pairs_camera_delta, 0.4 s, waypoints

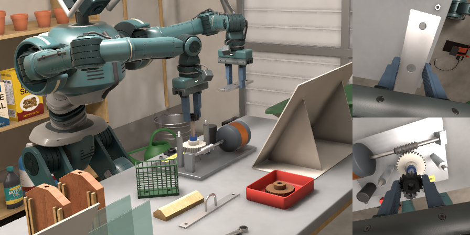R 47 -6 1736, 6 96 28, -65 25 -71, 37. L 205 -115 2014, 5 96 28, -78 -14 61, 40. Base. Camera 625, -6 -96 -27

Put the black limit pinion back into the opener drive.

R: position x=+3 y=+39 z=+11 grip=-37 | L: position x=+0 y=+0 z=+0 rotation rx=-0.2 ry=+0.1 rz=-0.3 grip=-10 | base forward=+1 left=+0 turn_left=+0.0
